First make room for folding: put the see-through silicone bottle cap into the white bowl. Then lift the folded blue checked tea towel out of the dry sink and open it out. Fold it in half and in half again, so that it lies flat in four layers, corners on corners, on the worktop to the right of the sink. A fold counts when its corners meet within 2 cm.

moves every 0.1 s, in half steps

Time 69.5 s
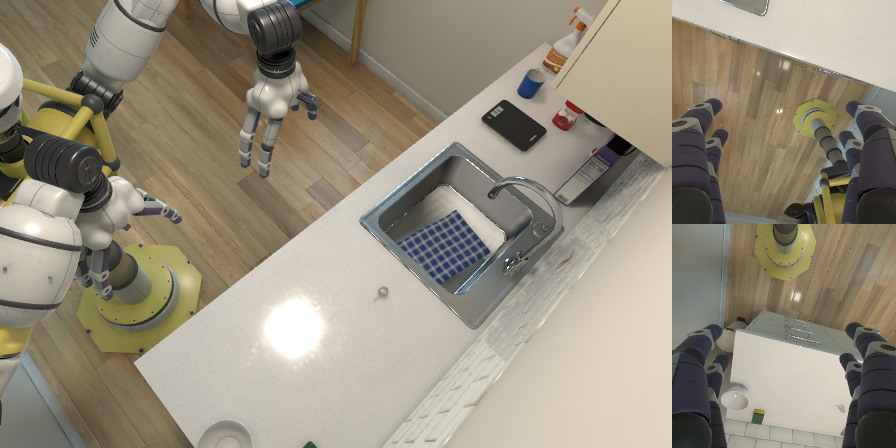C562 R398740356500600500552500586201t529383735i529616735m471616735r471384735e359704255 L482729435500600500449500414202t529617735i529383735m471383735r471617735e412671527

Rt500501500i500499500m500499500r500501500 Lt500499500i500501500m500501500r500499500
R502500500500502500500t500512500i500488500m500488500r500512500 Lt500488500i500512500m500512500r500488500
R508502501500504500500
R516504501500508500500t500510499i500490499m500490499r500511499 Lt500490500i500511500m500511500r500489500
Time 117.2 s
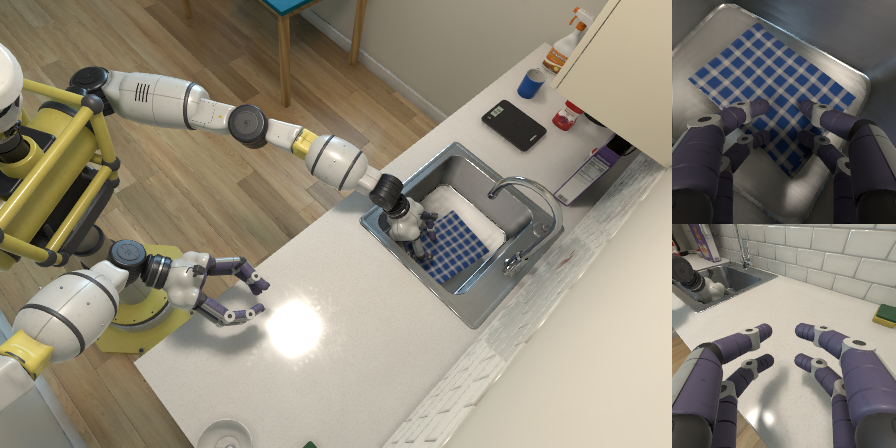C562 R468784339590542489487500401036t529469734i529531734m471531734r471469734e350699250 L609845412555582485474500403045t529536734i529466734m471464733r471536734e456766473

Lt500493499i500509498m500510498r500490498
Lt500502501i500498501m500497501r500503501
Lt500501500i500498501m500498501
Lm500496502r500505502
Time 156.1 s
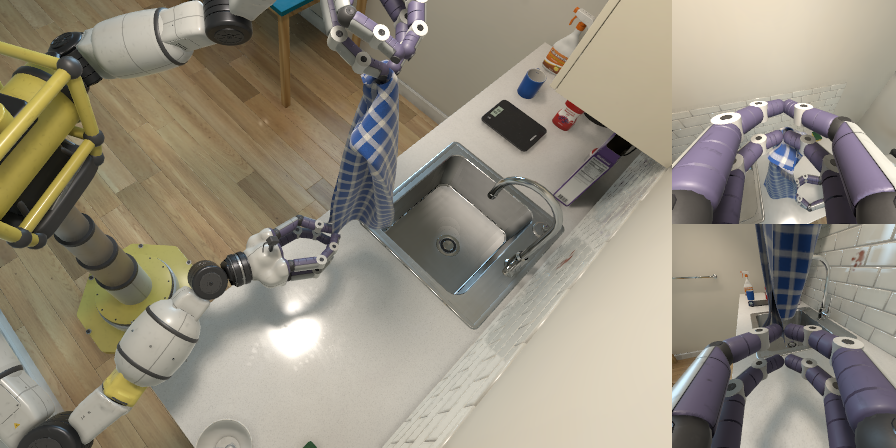C562 R517764376589517543543500410000t529487732i529512731m471511731r471490731e369775251 L532616385539537416409500458000t529508734i529490735m471487732r471511732e447683494

R499500506t500494503i500508504m500503504
R499498504m500502503r500498503
R498498502m500497501r500502501
Rm500496500r500504500
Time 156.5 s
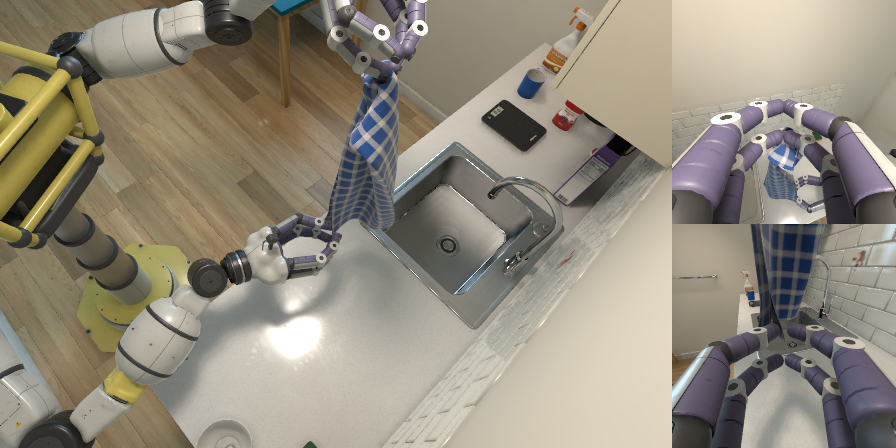C562 R517763377589517543543500410011t530481735i529519735m471513734r471487734e369775252 L532616385539537416409500458000t529508734i529490735m471487732r471511732e447683494

R498498498m500495500r500504500
R497494494m500494500r500505500
R494488489r500506500
R491484483m500494499r500507499
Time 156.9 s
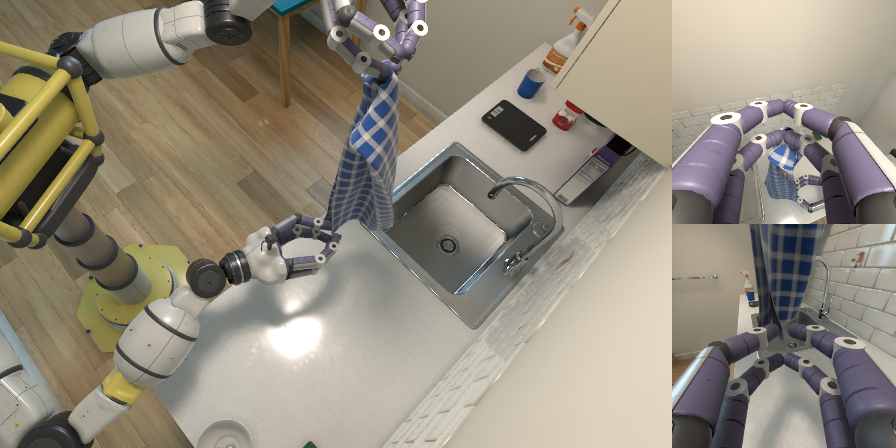C562 R516762376589517543543500410012t530481735i529519735m471511736r471488736e369774251 L532616385539537416409500458000t529508734i529490735m471487732r471511732e447683494

R488480478t500515494i500478491m500476488r500523488
R488478478t500505500i500495500m500494498r500506498
R488478480t500502501i500499501e490474477
R489482482t500501502i500501503
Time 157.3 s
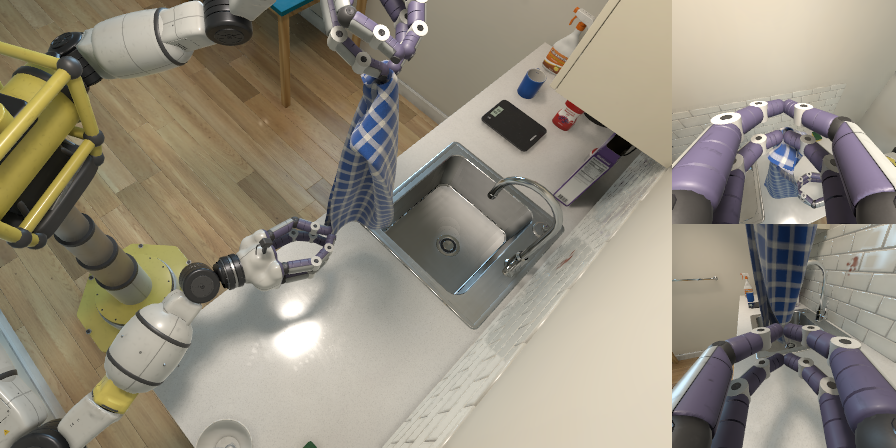C562 R514758371589517543543500410000t530487734i529512734m471510737r471489736e366771246 L532616385539537416409500458000t529508734i529490735m471487732r471511732e447683494

R492486487t500504501i500497501
R496492491t500504500i500496500
R499496496t500506500i500494500
Rt500506499i500494499
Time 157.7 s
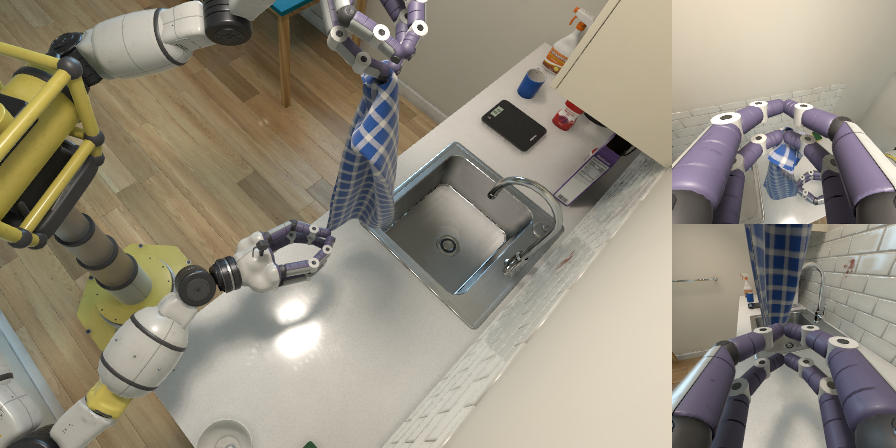C562 R512756369589517543543500410000t530490736i529512736m471511737r471489737e365768244 L532616385539537416409500458000t529508734i529490735m471487732r471511732e447683493

Rt500505498i500493497m500490496r500509496
Rt500501498i500497498m500498498r500502498
hold
Rt500501499i500498499m500499498
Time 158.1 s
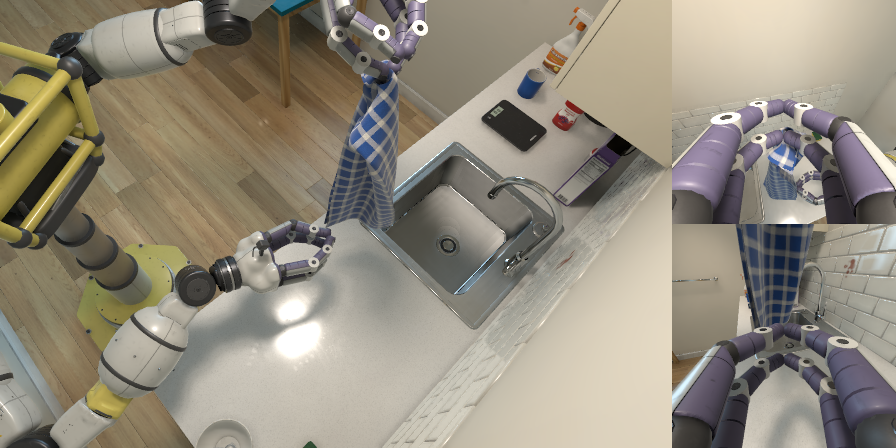C562 R512756369589517543543500410000t530489735i529512735m471511736r471489736e365768244 L532616385539537416409500458000t529508734i529490735m471487732r471511732e447683493

Rt500503499i500495498m500496498r500504498
Rm500495498r500505498
Rm500495498r500505498
hold
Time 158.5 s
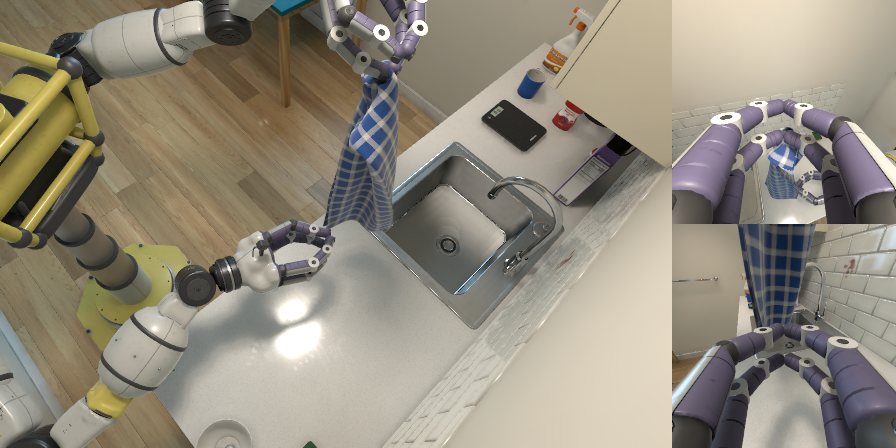C562 R512756369589517543543500410000t530489735i529511735m471511736r471489735e365768244 L532616385539537416409500458000t529508734i529490735m471487732r471511732e447683493

Rr500504498
Rt500503498
hold
hold
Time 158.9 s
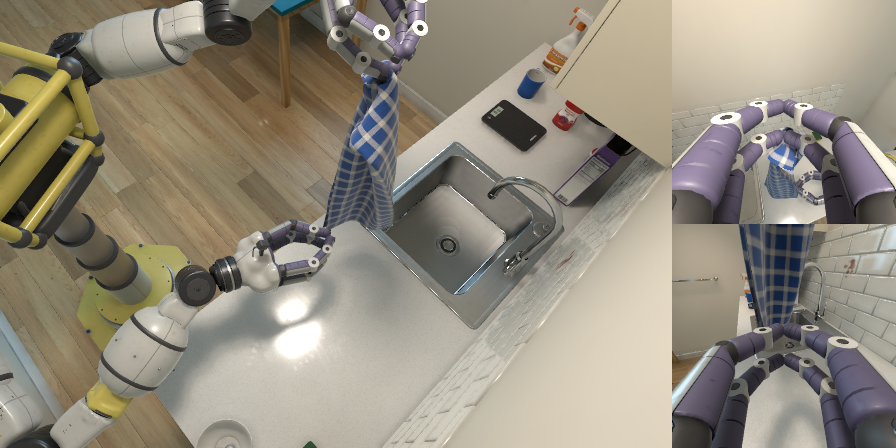C562 R512756369589517543543500410000t530489735i529511735m471511735r471489735e365768244 L532616385539537416409500458000t529508734i529490735m471487732r471511732e447683493

Ri500495498m500495498r500505498
hold
hold
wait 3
R493500497r500504498
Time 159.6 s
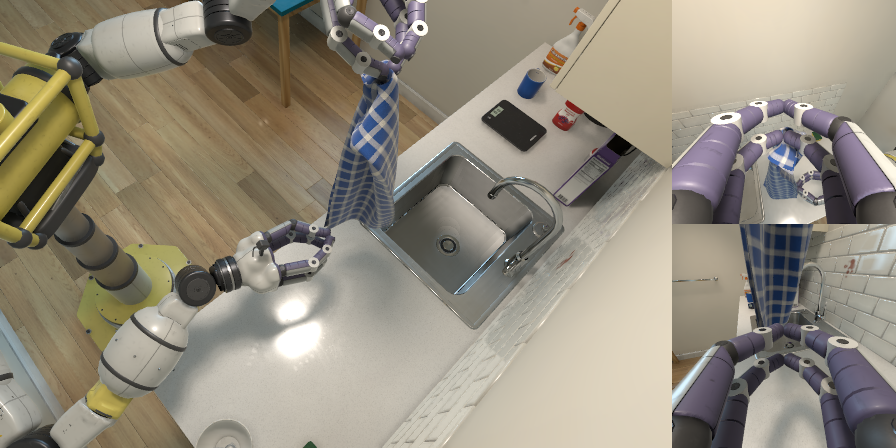C562 R512756369589517543543500410000t530489735i529511735m471511735r471489735e365768244 L532616385539537416409500458000t529508734i529490735m471487732r471511732e447683493

R484500493i500496498
R478502490t500502499m500496498
R476506492r500504498
R482512501t500496499i500503499m500503498r500497499
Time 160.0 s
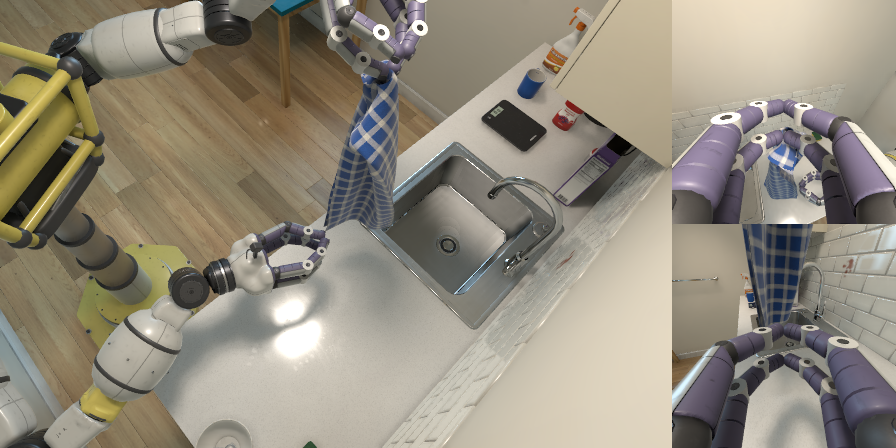C562 R508756367589517543543500410000t530489735i529511735m471511735r471489735e362770242 L532616385539537416409500458000t529508734i529490735m471487732r471511732e447683493

R489516506t500485500i500514500m500514500r500486500
R494518509t500479500i500521500m500521500r500479500
R494516509i500518501m500518501
R494516511m500510500
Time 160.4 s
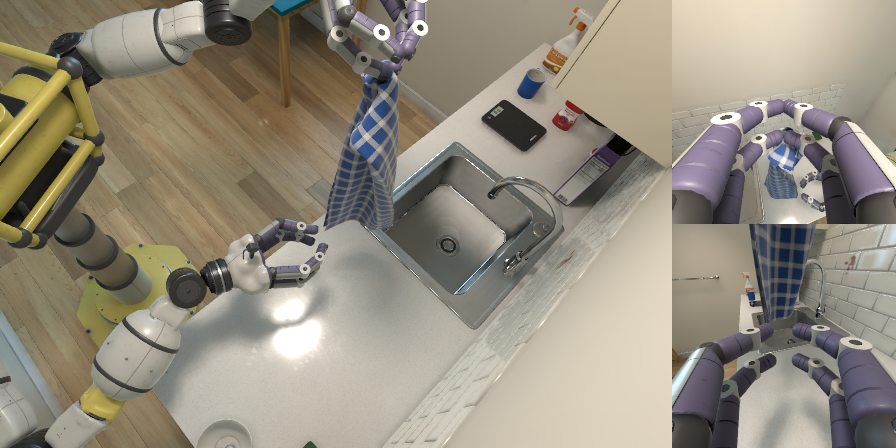C562 R506760369589517543543500410034t530469734i529529735m471529735r471471734e361773242 L532616385539537416409500458000t529508734i529490735m471487732r471511732e447683493

R494518511t500499500i500503500
R494520509
R494518509m500499500
R494518509m500499500r500501500
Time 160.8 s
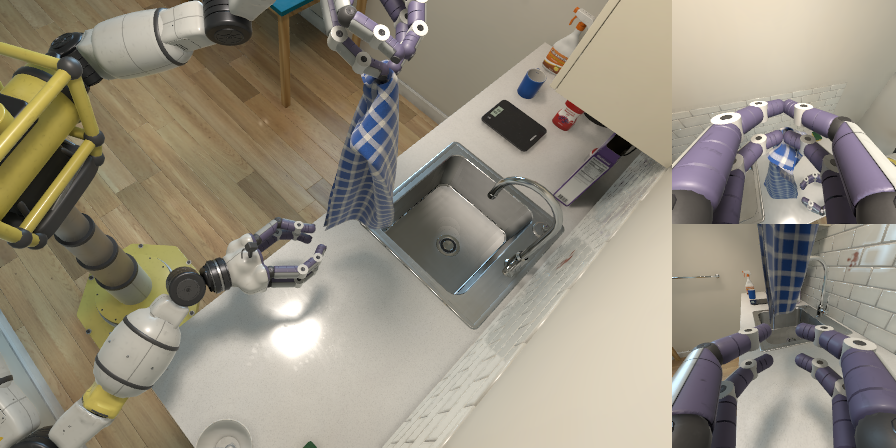C562 R505764371589517543543500410039t530468734i529532735m471532735r471468735e361776244 L532616385539537416409500458000t529508734i529490735m471487732r471511732e447683493

R494518511
R494518511t500501500i500499500m500499500
R496516511
R500514510e503504506
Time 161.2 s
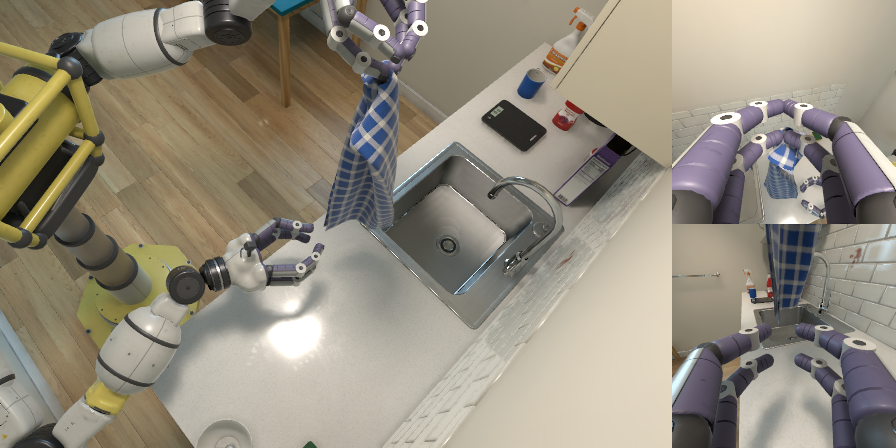C562 R504767373589517543543500410037t530468734i529532735m471531735r471468734e361780245 L532616385539537416409500458000t529508734i529490735m471487732r471511732e447683493

R508512513
R521508515
R531504517
R536500518
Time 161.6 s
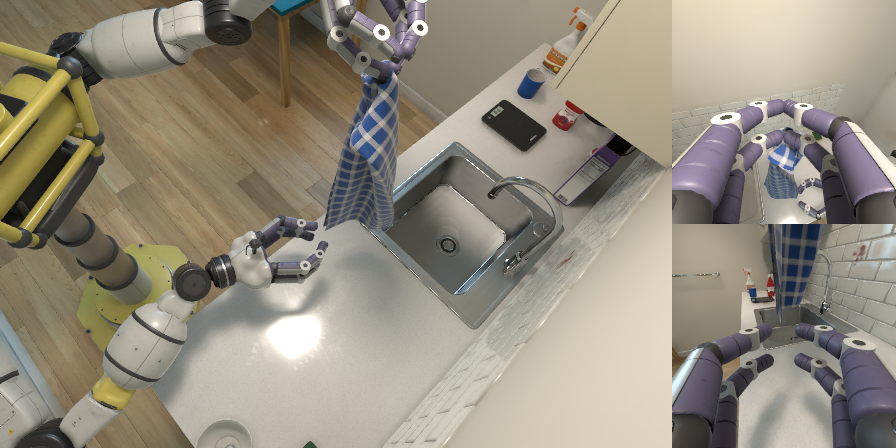C562 R508769376589517543544500410037t530469734i529531735m471531735r471468734e364780248 L532616385539537416409500458000t529508734i529490735m471487732r471511732e447683493

R536498518
R531498515
R527498513
R519500503
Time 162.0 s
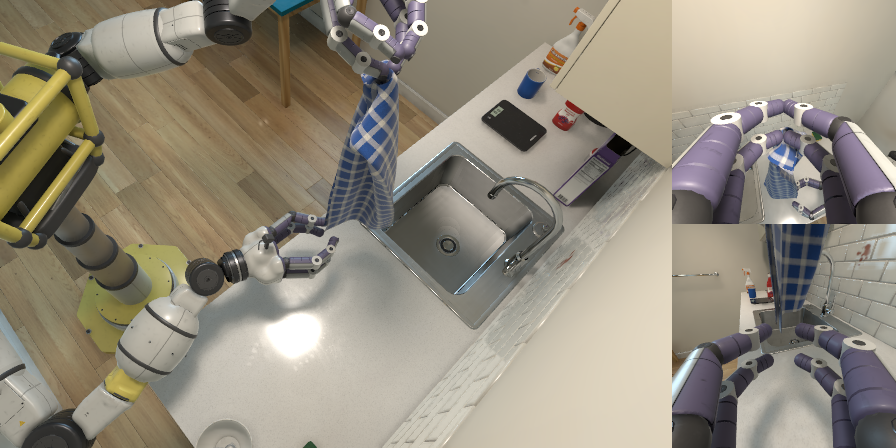C562 R515769380589517543543500410037t530469734i529531735m471531735r471468734e369779253 L532616385539537416409500458000t529508734i529490735m471487732r471511732e447683493

R511500494
R507502484
R509502480
R511500480
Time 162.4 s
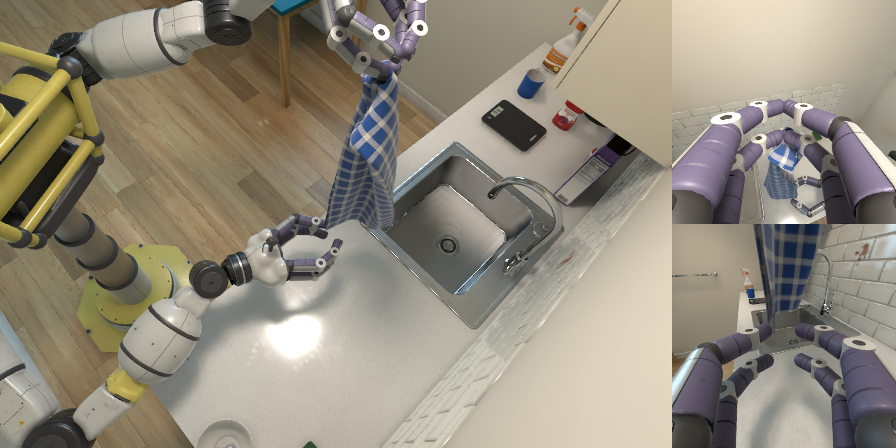C562 R517769377589517543543500410037t530469734i529531735m471531735r471468734e368779252 L532616385539537416409500458000t529508734i529490735m471487732r471511732e447683493

R511498480
R509500480
R508500478
R507498484
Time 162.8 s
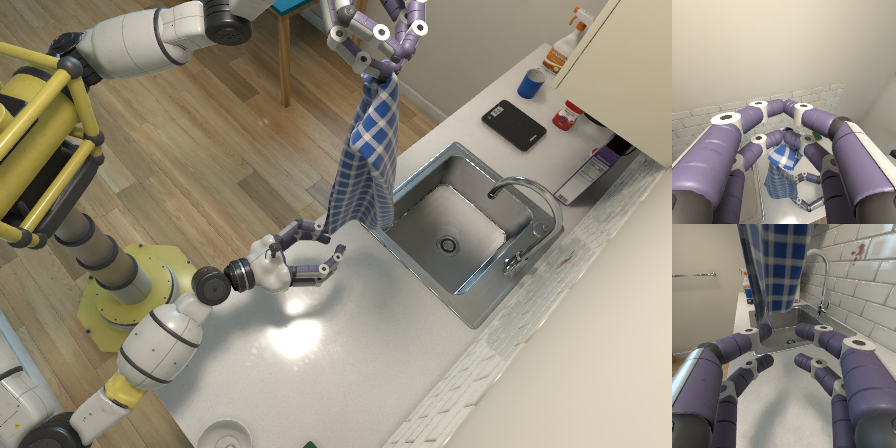C562 R519769373589517543543500410037t530469734i529531735m471531735r471468734e367777250 L532616385539537416409500458000t529508734i529490735m471487732r471511732e447683494

R505494493
R502490498
R500484500
R498480500e506480497
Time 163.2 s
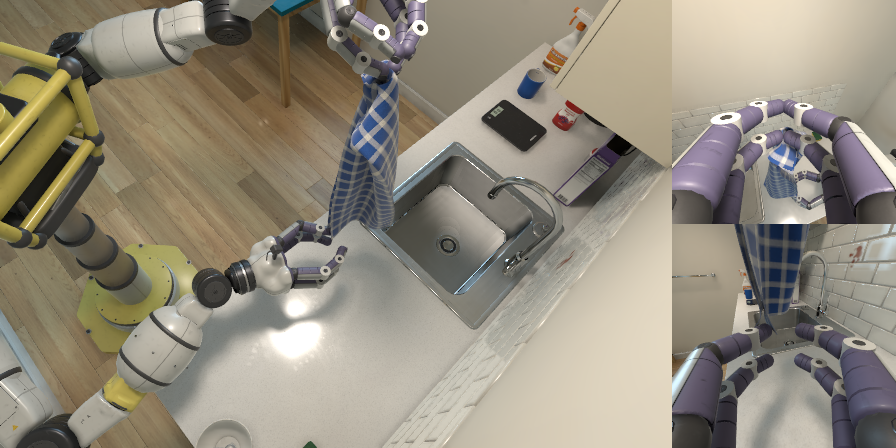C562 R519767372589517543543500410037t530469734i529531735m471531735r471468734e367776250 L532616385539537416409500458000t529508734i529490735m471487732r471511732e447683494

R498478502
R500482502
R500488500
hold
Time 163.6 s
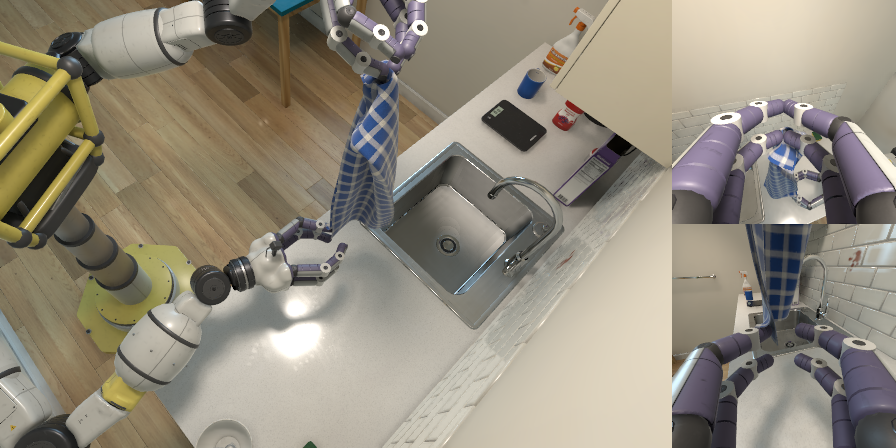C562 R519763372589517543543500410037t530469734i529531735m471531735r471468734e368772249 L532616385539537416409500458000t529508734i529490735m471487732r471511732e447683494

R500498500
hold
hold
hold
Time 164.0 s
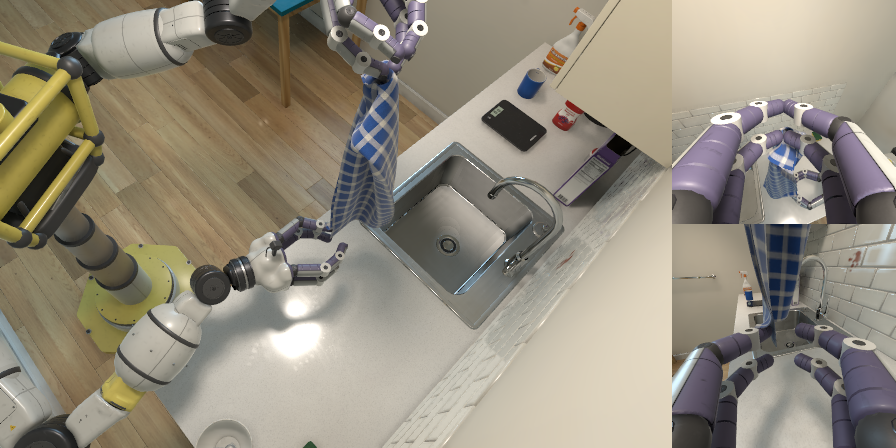C562 R519763372589517543543500410037t530469734i529531735m471531735r471468734e368772249 L532616385539537416409500458000t529508734i529490735m471487732r471511732e447683494

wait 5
Rt500501500i500499500m500499500r500501500
R498500502t500505500i500495500m500495500r500505500
R499500504
R497500505t500505500i500495500m500495500r500505500
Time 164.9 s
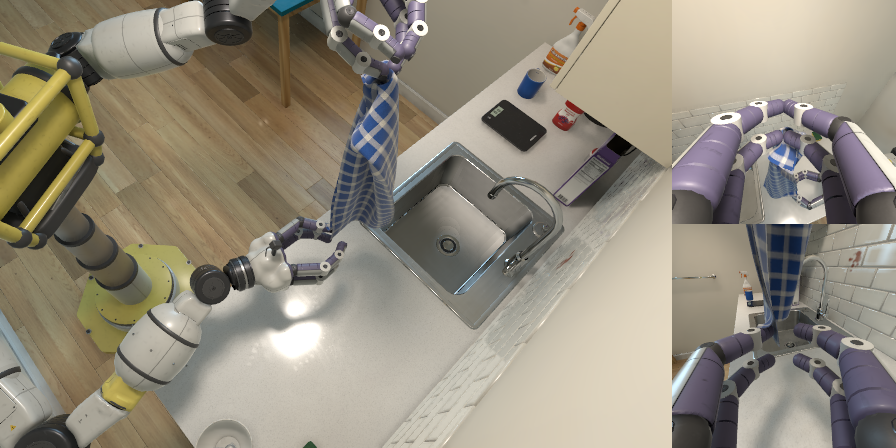C562 R519763373589517543543500410029t530473734i529528735m471527735r471472734e369772249 L532616385539537416409500458000t529508734i529490735m471487732r471511732e447683494

R497500505t500505500i500495500m500495500r500505500
R497500505i500495500m500495500r500505500
R497500507t500504500i500495500m500495500r500505500
R497500507t500504500i500495500m500495500r500505500
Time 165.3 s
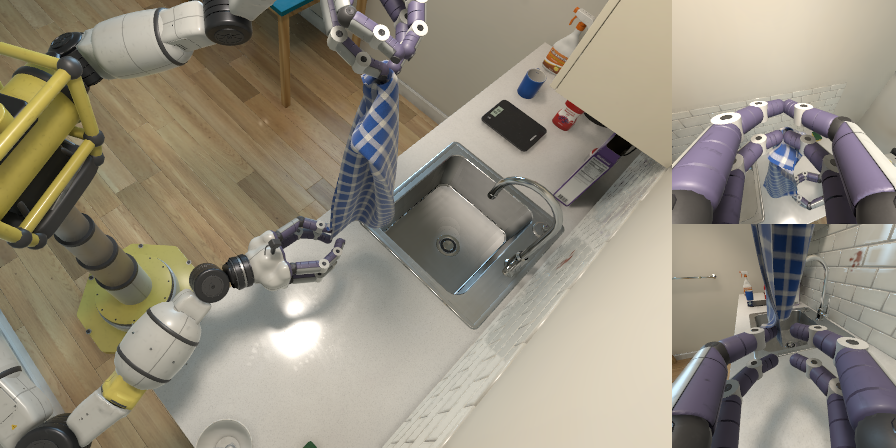C562 R518763374589517543543500410018t530478734i529522735m471522735r471478734e369773250 L532616385539537416409500458000t529508734i529490735m471487732r471511732e447683494

R497500507t500504500i500495500m500495500r500505500
R497498505t500504500i500495500m500495500r500505500
R497498505t500504500i500495500m500495500r500505500
R499500504t500504500i500495500m500495500r500505500
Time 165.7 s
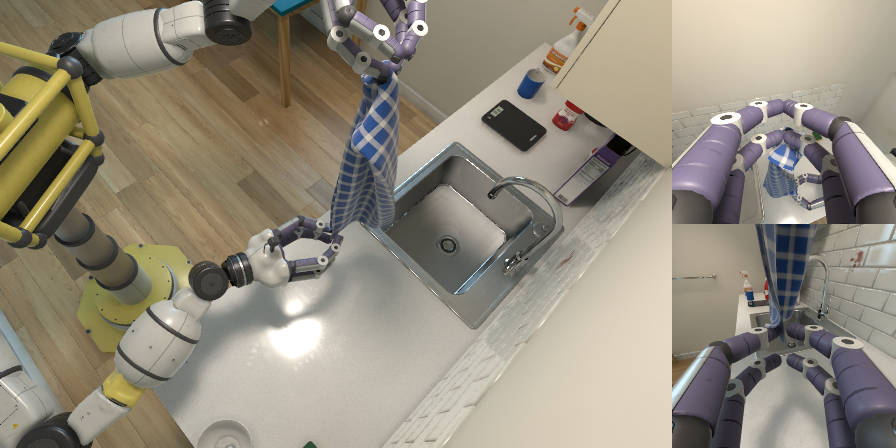C562 R518763375589517543543500410007t530483734i529516735m471516735r471484735e369773250 L532616385539537416409500458000t529508734i529490735m471487732r471511732e447683494

Rt500504500i500495500m500495500r500505500
Rt500504500i500495500m500495500r500505500
Rt500504500i500495500m500495500r500505500
Rt500505500i500494500m500494500r500506500
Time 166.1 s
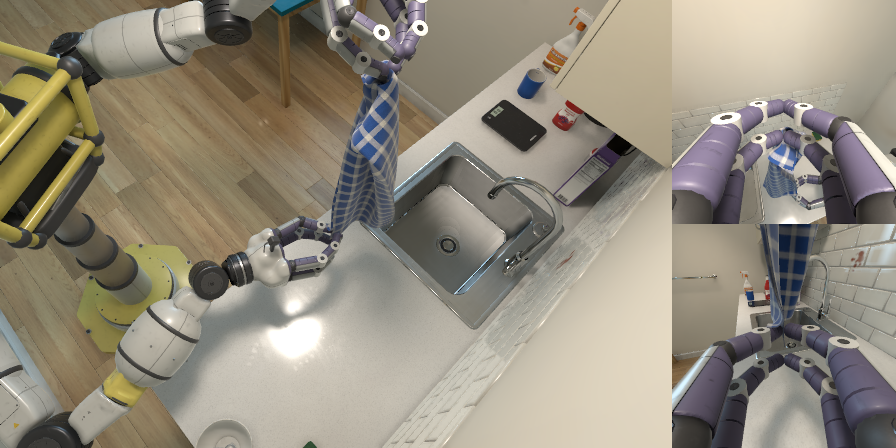C562 R518763375589517543543500410000t530486735i529512736m471511735r471488735e369773251 L532616385539537416409500458000t529508734i529490735m471487732r471511732e447683494

Rt500503499i500497499m500494499r500507499
Rt500510496i500486494m500487494r500513494
Rt500525488i500466482m500467482r500533482
Rt500537479i500448468m500450468r500550468
Rt500540477i500443463m500445464r500554464
Rt500540477m500446464
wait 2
R498494498 L502500502
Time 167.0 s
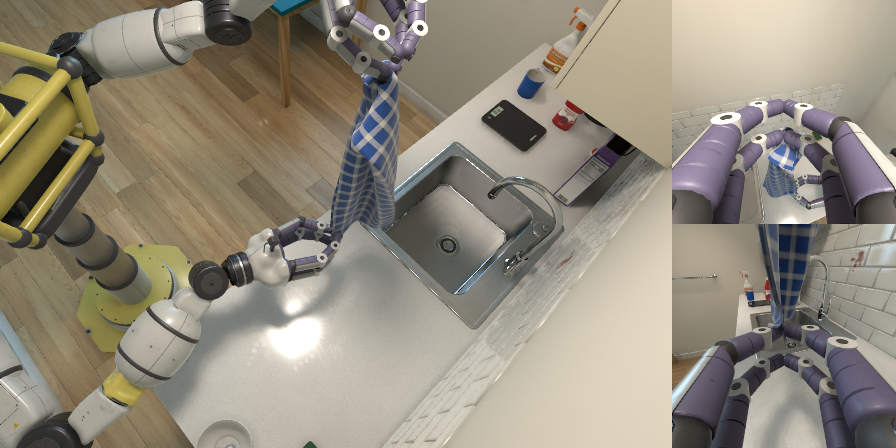C562 R518763375589517543543500410000t530488735i529512736m471509735r471491735e369773251 L532616385539537416409500458000t529508734i529490735m471487732r471511732e447683494

R493490497500500502500 L503502506
R487482496498498502500 L506502509
R483474495497498505500 L506504513
R479466494497498507500 L509504517
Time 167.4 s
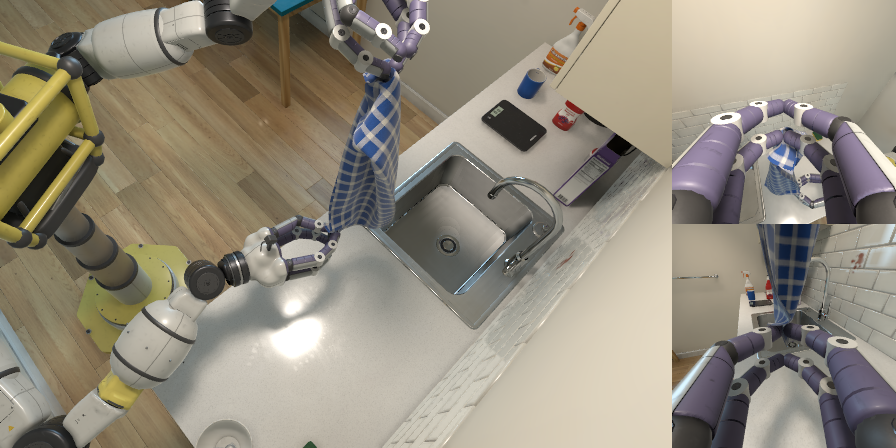C562 R515760374588519543544500410000t530488735i529512736m471509735r471491735e369769248 L533616386539537416409500458000t529508734i529490735m471487732r471511732e447683494

R474458492497498507500 L512506520
R468450491495498507500e495430472 L515508526
R465442488496498509500 L517510527
R459432487494496511500 L520512533
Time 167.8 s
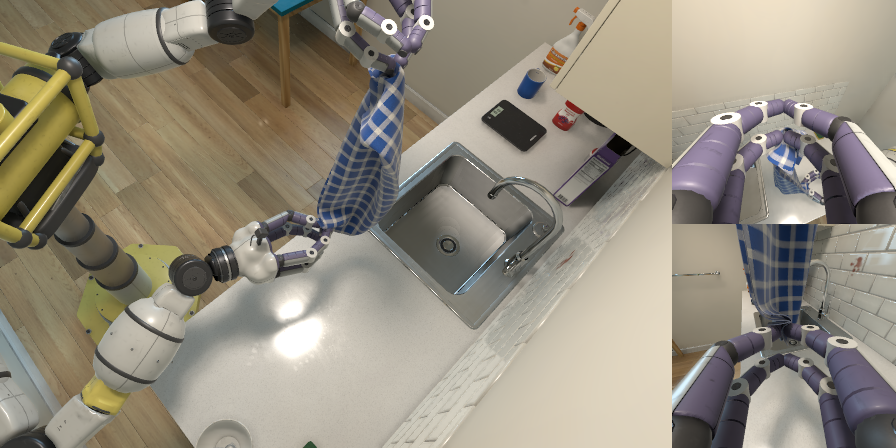C562 R509750372587523544545500411000t530488735i529512736m471509735r471491735e368757243 L536618392539537416409500458000t529508734i529490735m471487732r471511732e448685497

R457432485494496511500 L520516535
R457428487494494511500 L521522539500502500500
R459426485494494513500 L524526542
R459424487494494513500 L524532544500502500500
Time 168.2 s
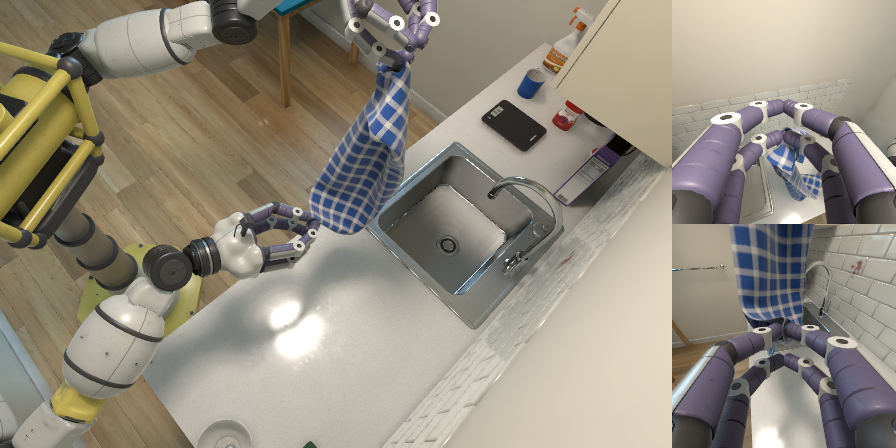C562 R500735369584531545547500412000t530488735i529512736m471509735r471491735e365741238 L541622400539537416409500458000t529508734i529490735m471487732r471511732e450689502

R459426489492494512500e483414485 L523536547500504500500
R461426487492494512500e484414491 L523544549
R463424486492494512500 L526548552500504502500
R463424486492494512500 L528556554500506502500
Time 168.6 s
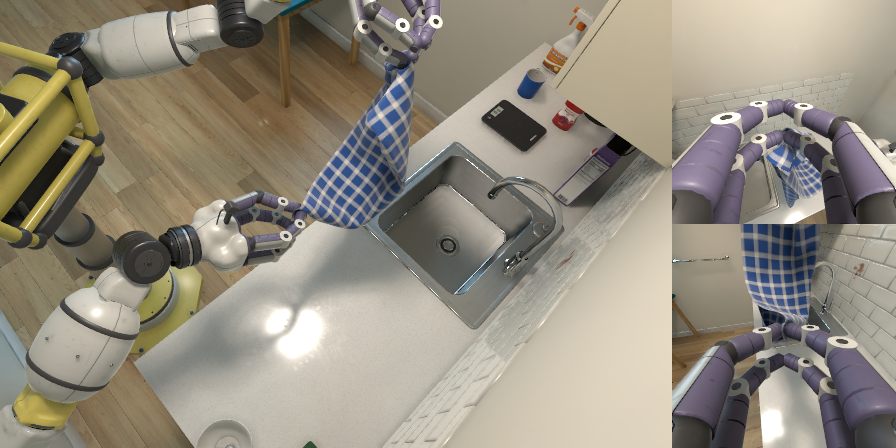C562 R491720367579540546551499414000t530488735i529512736m471509735r471491735e361724235 L546631410538537415408500460000t529508734i529490735m471487732r471511732e452697508

R465420486492494514500 L528558554
R465422488494492513500 L526560556502506500500
R463420486494492511500 L527564558502506500500e507538541
R465422486492494512500 L527562558500506502500
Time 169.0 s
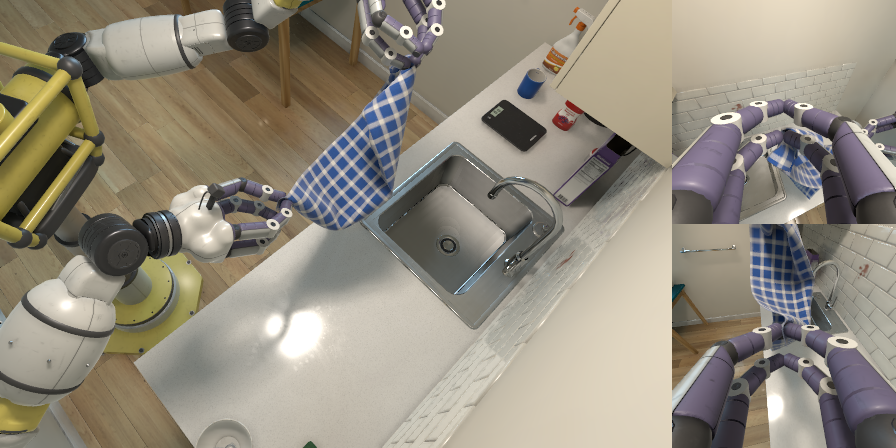C562 R483705364573548548555500417000t530488735i529512736m471509735r471491735e358712236 L551644422534537414407501463000t529508734i529490735m471487732r471511732e454707517

R465422488492494512500 L526562556500506502500
R468424490492494512500 L524564553502506502500
R470424489494494509500 L521564549502506502500
R472428493494494509500e502446522 L511566541500506500500
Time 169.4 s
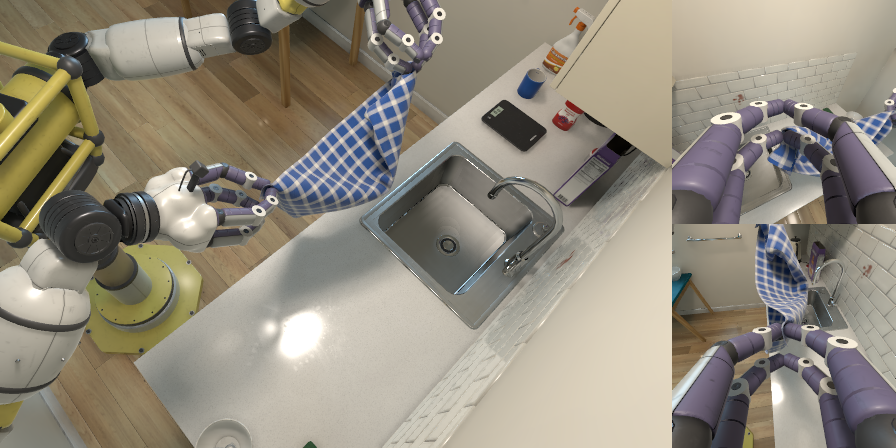C562 R475689361567556549559500419000t530488735i529512736m471509735r471491735e358702238 L556657433531537412406500467000t529508734i529490735m471487732r471511732e455715523

R477432496494494509500e502446524 L504568534500508500500
R484436499494494509500 L496570523500508500500
R486440502493494507500 L488570514500508502500
R491446506493494507500 L478574504500510502500
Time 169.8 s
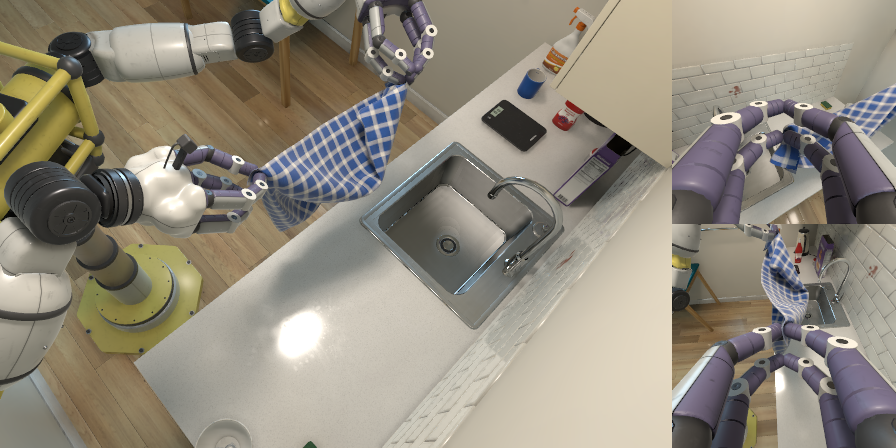C562 R470676361561562550563500422000t530488735i529512736m471509735r471491735e359692244 L555672438527536411404501471000t529508734i529490735m471487732r471511732e456729530

R495448507495496505500 L471572497500512502500
R500450510495494505500 L463578488500512500500e496570521
R502452512495494505500 L458580483500512500500e490576524
R502456514495494505500 L454578482498514502500
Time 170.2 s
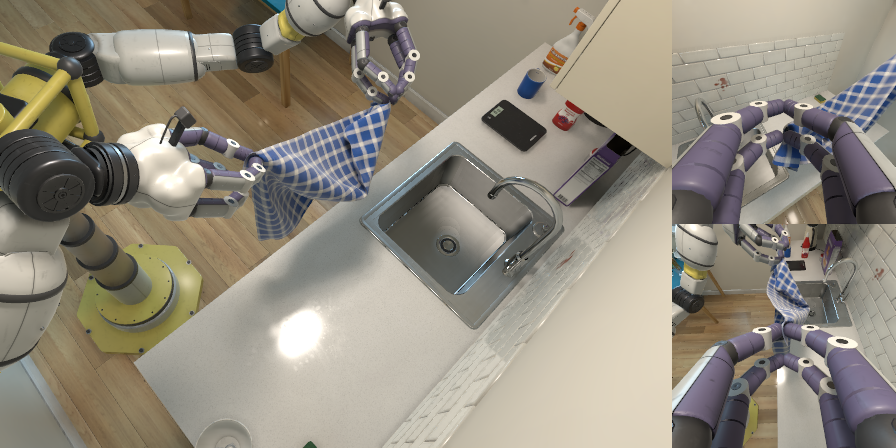C562 R469666363555567550567500426000t530488735i529512736m471509735r471491735e363684251 L548687437522536409403501477000t529508734i529490735m471487732r471511732e454745535

R502456514494496503500 L454580480498516502500
R502458512494496503500 L454582480498514502500
R502458514494494503500 L454580480498514502500
R502456514494494503500 L454578480500514502500
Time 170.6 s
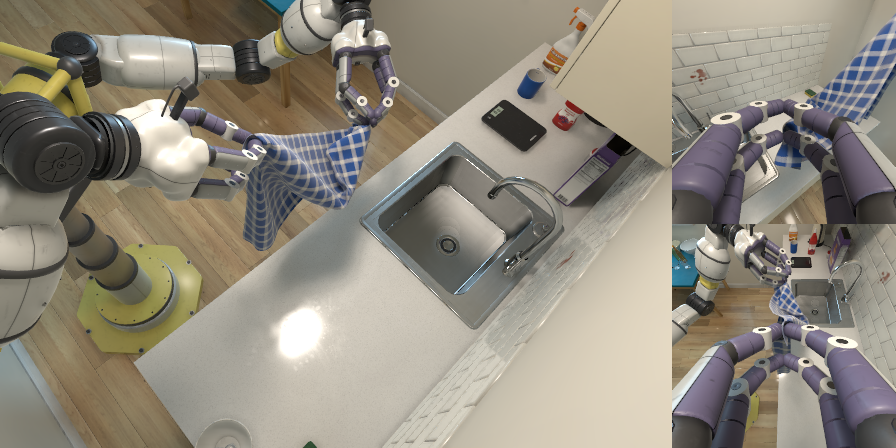C562 R470657365550570550571500429000t530488735i529512736m471509735r471491735e366676260 L538704433515535407401500484000t529508734i529490735m471487732r471511732e451762538

R504460513495496505500 L455574476500514500500
R504464511496496503500 L454570472498514500500
R504468509496496503500 L454568470498514502500
R505470507496496501500 L454562468500514502500
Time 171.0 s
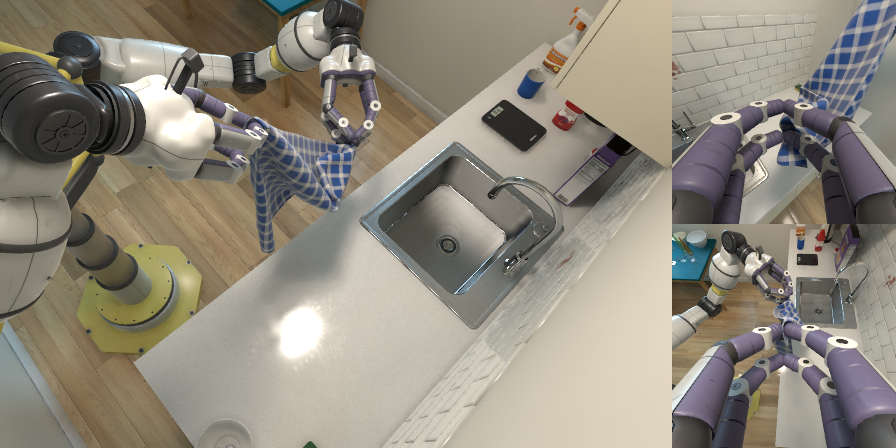C562 R470649368546573550574501432000t530488735i529512736m471509735r471491735e368670270 L528719428508534406400501492000t529508734i529490735m471487732r471511732e446775540

R506472509496496501500 L453558464500512502500
R506478509496496501500 L455550463498512500500
R505482507496498501500 L454548461498512500500
R507484505496498501500 L456544459498512502500
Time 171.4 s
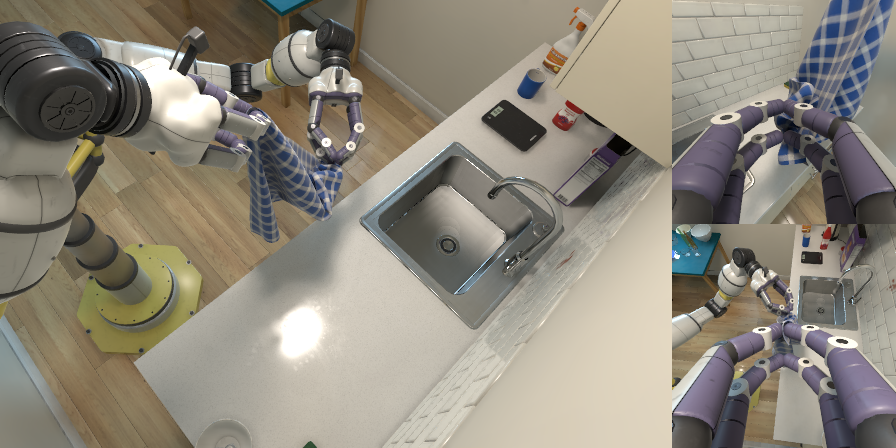C562 R471644370542576550576500435000t530488735i529512736m471509735r471491735e370665277 L518730420501533406400501499000t529508734i529490735m471487732r471511732e443786539

R505486505498498500500 L453542455500510502500
R507486505498498500500 L454538457500510500500
R507488503498496500500 L456540457498510500500
R507488505496496501500 L460536460498510500500
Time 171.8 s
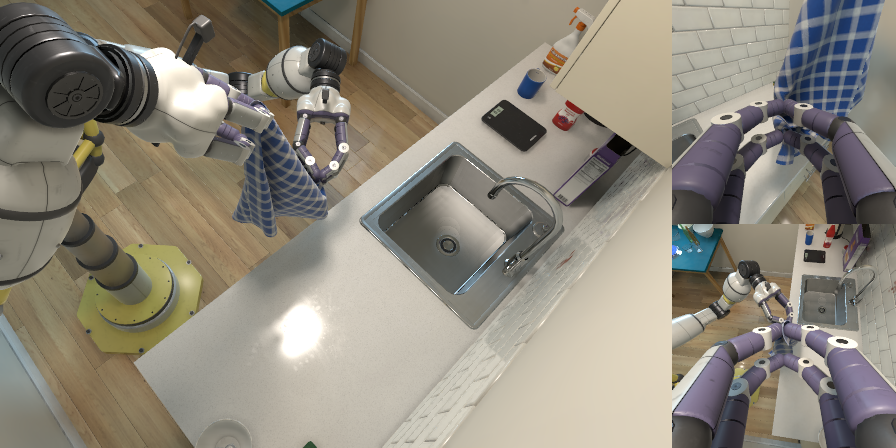C562 R472642370540577550578501437000t530488735i529512736m471509735r471491735e371662283 L508739411495532405400501505000t529508734i529490735m471487732r471511732e440793536

R507488505 L463536464498508500500
R505490505498498500500 L466528468498508500500
R503492504 L469526473
R504494501498500500500 L476520478500506502500
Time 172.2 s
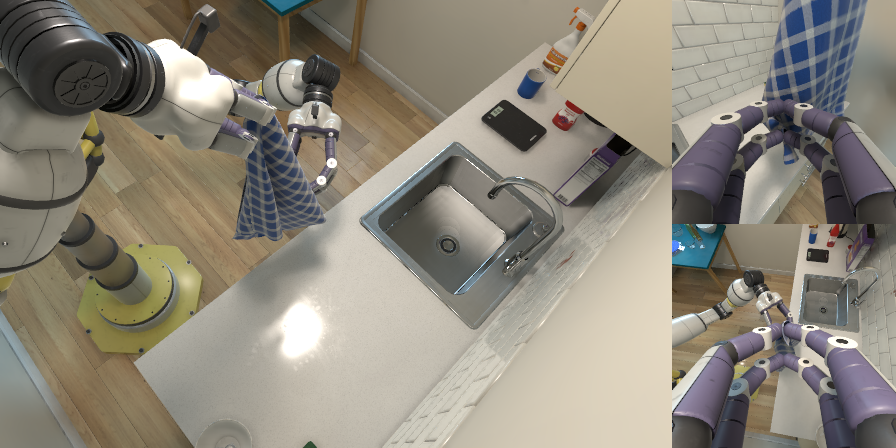C562 R473640371538578550579500439000t530488735i529512736m471509735r471491735e372660288 L500745404491531405400501509000t529508734i529490735m471487732r471511732e437799533

R504494501498500500500 L481518483
L488512488500504500500
R500496502 L492508491
R500498500 L495502495
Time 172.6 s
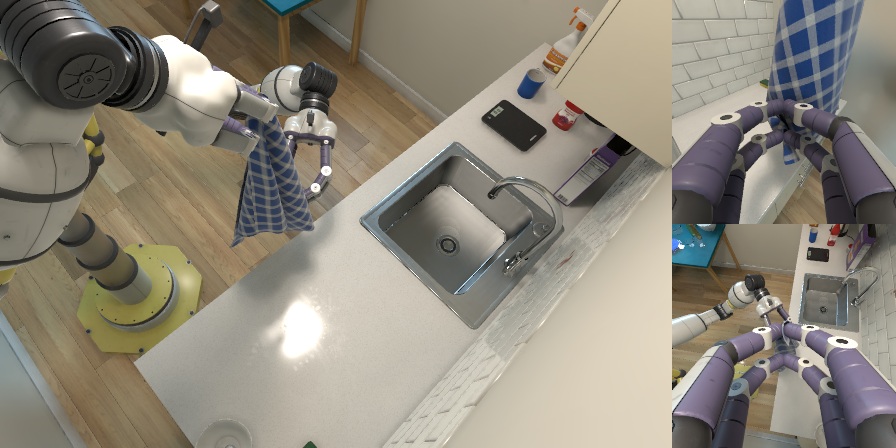C562 R474639372537579549579500439000t530488735i529512736m471509735r471491735e372659291 L497748401489531406401500512000t529508734i529490735m471487732r471511732e436801532

L498500498
R500500500
hold
hold
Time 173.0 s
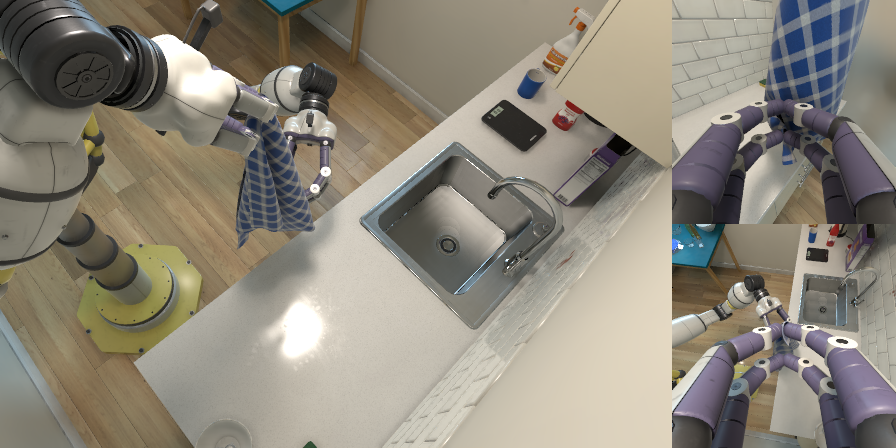C562 R474639372538578549579500439000t530488735i529512736m471509735r471491735e372659291 L497748401489531406401500512000t529508734i529490735m471487732r471511732e436801532

R500500500500498500500
hold
R500500500
hold
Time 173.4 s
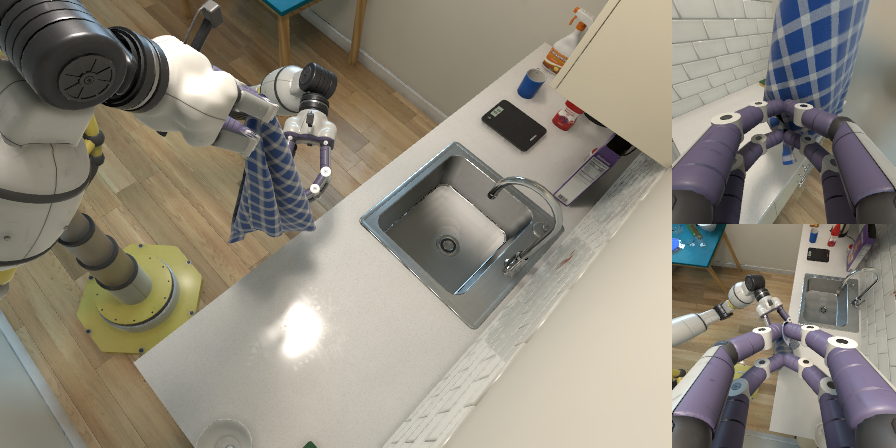C562 R474639372537579549580500440000t530488735i529512736m471509735r471491735e372659291 L497748401489531406401500512000t529508734i529490735m471487732r471511732e436801532

hold
hold
hold
hold
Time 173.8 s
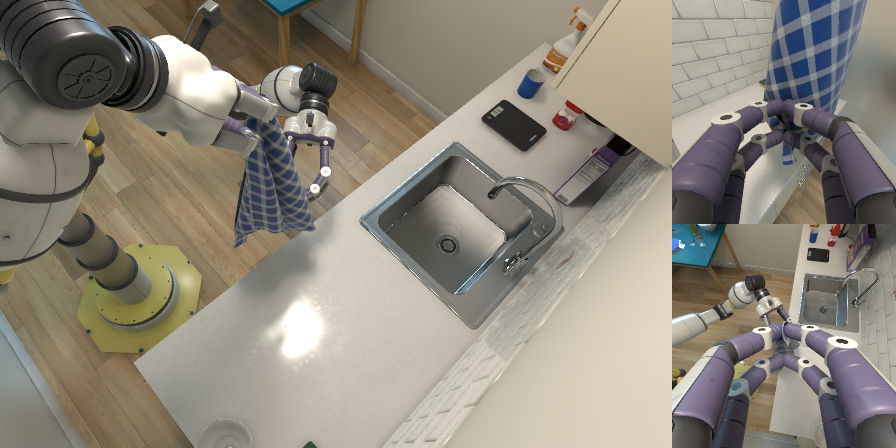C562 R474639372537579549580500440000t530488735i529512736m471509735r471491735e372659291 L497748401489531406401500512000t529508734i529490735m471487732r471511732e436801532

hold
hold
hold
hold
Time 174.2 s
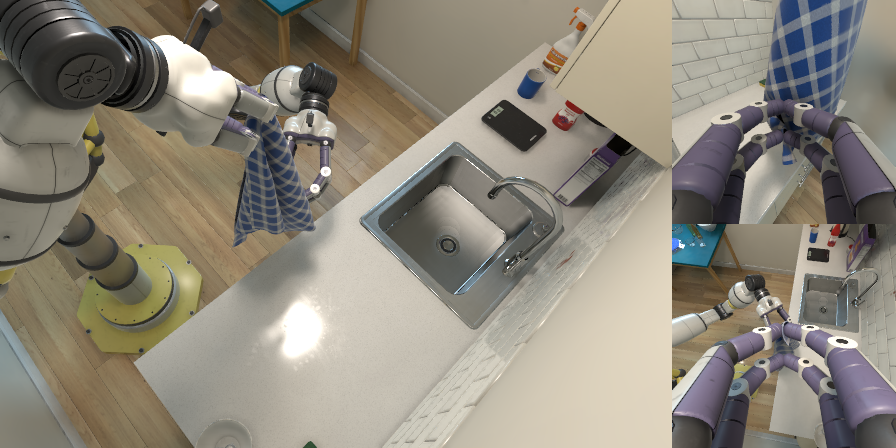C562 R474639372537579549580500440000t530488735i529512736m471509735r471491735e372659291 L497748401489531406401500512000t529508734i529490735m471487732r471511732e436801532

hold
hold
hold
hold
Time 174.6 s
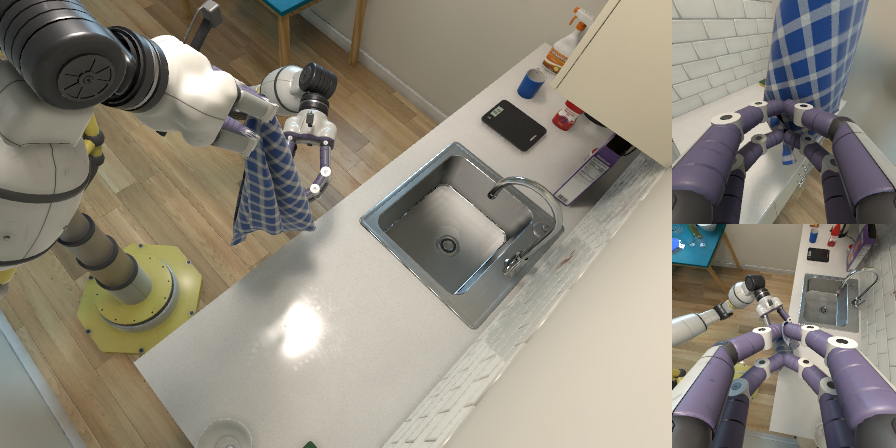C562 R474639372537579549580500440000t530488735i529512736m471509735r471491735e372659291 L497748401489531406401500512000t529508734i529490735m471487732r471511732e436801532

hold
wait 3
Li500553465m500547471
Lt500472484i500542474m500538479r500463479
Lt500495494i500514490m500513493r500489493
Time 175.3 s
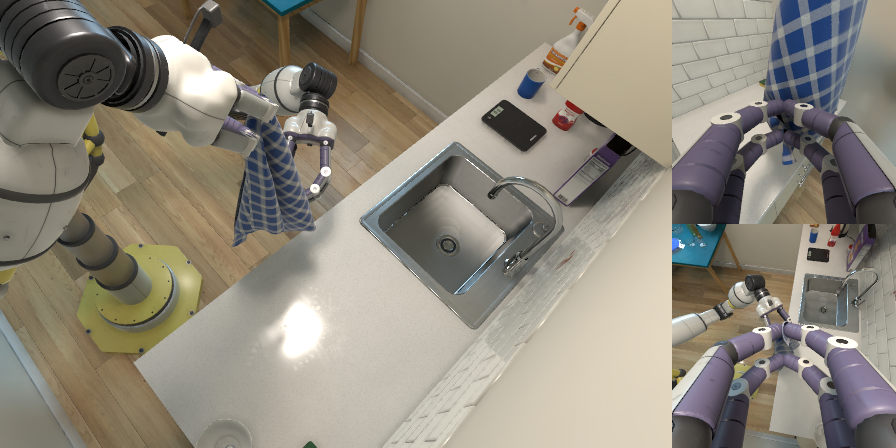C562 R474639372537579549580500440000t530488735i529512736m471509735r471491735e372659291 L497748401489531406401500512000t529508734i529490735m471487733r471511732e436801532

Lt500516500i500488499m500490501r500512501
Lt500519501i500482501m500484502r500517503
Lm500482503r500519503
Lm500491502r500509502
